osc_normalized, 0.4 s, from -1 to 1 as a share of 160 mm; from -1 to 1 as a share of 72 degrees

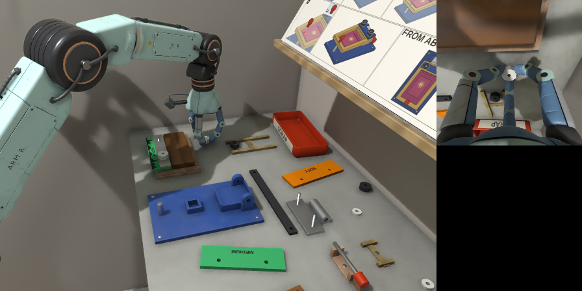R 561 174 21, 1 -1 -100, 75 66 0, 20, tips 0 -18 146, 16 8 146, -16 9 146. Base. Camera 145 -558 523, 45 72 -53, 85 -53 0

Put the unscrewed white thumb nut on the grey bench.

[0.001, 0.001, -0.030, 0.000, 0.000, 0.000, 0.92, 0.000, 0.000, 0.000, 0.000, 0.000, 0.000, 0.000, 0.000, 0.000, 0.000, 0.000, 0.000]
